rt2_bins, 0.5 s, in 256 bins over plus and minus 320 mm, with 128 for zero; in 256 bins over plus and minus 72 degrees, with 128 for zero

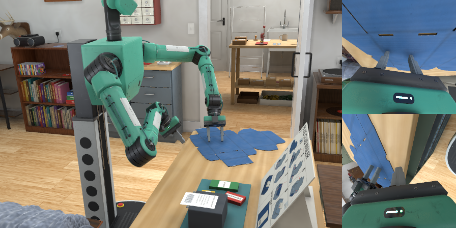R 385 -44 862, 60 13 -79, -77 -16 -62, 0. L 547 20 849, 11 -59 -80, 99 17 1, 55. Base. Camera 686 -1646 1563, -20 92 -32, 98 20 -4

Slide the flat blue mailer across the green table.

0 113 136 128 128 129 119 255 115 131 128 128 128 118 126 128 128 128
